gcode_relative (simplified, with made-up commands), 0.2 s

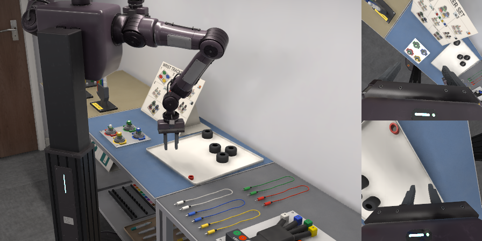R 168 -324 84, 0 0 -100, -48 87 0, 34. L 439 -50 501, 0 0 -100, 0 -100 0, 110. Base. Camera -1547 -992 971, 87 32 -38, 34 -94 0

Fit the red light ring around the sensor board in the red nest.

T1 G91 G1 X-23.7 Y-29.1 Z0.4 A0.0 B0.0 C-13.7 S33.9
